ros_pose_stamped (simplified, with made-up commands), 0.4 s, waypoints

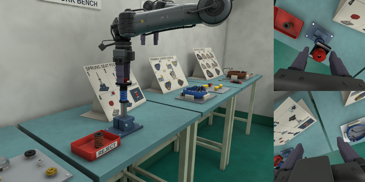R 571 -40 378, 0 0 -100, 0 -100 0, 94. L 292 351 231, 0 0 -100, 55 -84 0, 56. Base. Camera -397 822 376, 76 -60 -23, -62 -79 0
right_pose: {position: {x: 0.5710, y: -0.0397, z: 0.3776}, orientation: {x: -1.000, y: 0.000, z: 0.000, w: 0.000}}
right_gripper: {position: 0.0940}
left_pose: {position: {x: 0.2923, y: 0.3510, z: 0.2307}, orientation: {x: 0.958, y: 0.286, z: -0.001, w: 0.000}}
left_gripper: {position: 0.0562}
base: {forward: 0.0000, left: 0.0000, turn_left: 0.000}

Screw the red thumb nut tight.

right_pose: {position: {x: 0.5709, y: -0.0398, z: 0.3776}, orientation: {x: -1.000, y: 0.000, z: 0.000, w: 0.000}}
left_pose: {position: {x: 0.2923, y: 0.3506, z: 0.2317}, orientation: {x: 0.957, y: 0.290, z: 0.000, w: 0.000}}
left_gripper: {position: 0.0702}
